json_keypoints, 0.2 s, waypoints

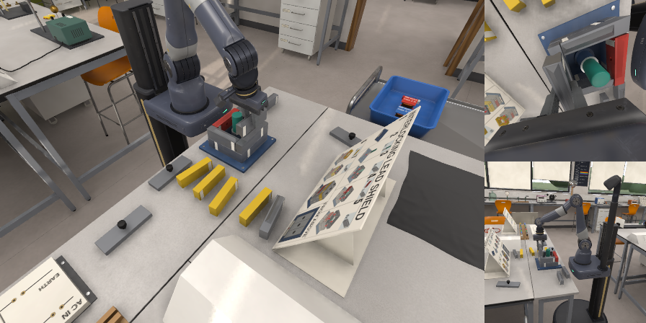R 431 -64 144, 0 21 -98, -100 5 1, 25. Base. Camera 820 -595 644, -44 54 -72, 79 61 -3
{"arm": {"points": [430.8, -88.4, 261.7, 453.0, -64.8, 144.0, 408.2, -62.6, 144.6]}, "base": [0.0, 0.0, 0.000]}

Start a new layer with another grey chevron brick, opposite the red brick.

{"arm": {"points": [428.6, -73.5, 260.7, 437.7, -46.9, 143.6, 417.7, -46.8, 143.8]}, "base": [0.1, 0.0, 0.000]}
